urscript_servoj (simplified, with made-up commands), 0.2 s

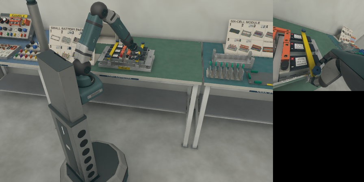R joints -4 26 121 -3 19, 586 59 976, 1 20 -98, 98 -20 -3, 24, tips 15 20 125, 15 74 126, 6 43 72. Torso joints 683. Base. Camera -553 -1097 1947, 54 56 -63, 71 -71 -1
servoj([-0.0640, 0.4533, 2.1031, -0.0603, 0.3341])
rq_move(191)
set_thumb([0.015, 0.020, 0.125])
set_index([0.015, 0.074, 0.126])
set_middle([0.006, 0.043, 0.072])
set_torso([0.683])
set_base([0.000, 0.000, 0.0000])

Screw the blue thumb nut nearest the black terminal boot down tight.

servoj([-0.0582, 0.4341, 2.0985, 0.0056, 0.3129])
set_middle([0.006, 0.043, 0.073])
set_base([0.000, 0.000, -0.0004])
